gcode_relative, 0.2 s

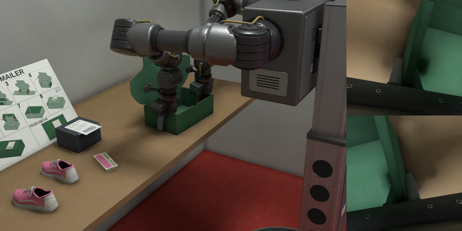R 471 -127 19, 19 -3 -98, -7 -100 2, 11. L 492 108 21, 23 1 -97, -7 -100 -2, 11. Base. Camera -396 1262 730, 53 -74 -42, -82 -57 -5

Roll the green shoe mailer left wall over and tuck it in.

T1 G91 G1 X2.5 Y0.1 Z8.4 A0.1 B-2.1 C-0.1 S26.5
T2 G91 G1 X1.3 Y-0.5 Z6.9 A-0.6 B-0.4 C-0.4 S26.1
